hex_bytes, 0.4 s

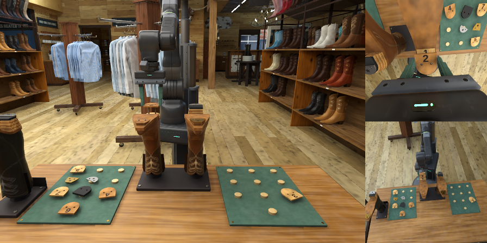R -120 192 915, 0 100 -1, -100 0 2, 57. Base. Camera 1209, 0 28 96, 100 1 0

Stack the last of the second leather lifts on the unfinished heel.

7F57FE89680080080093D800800800
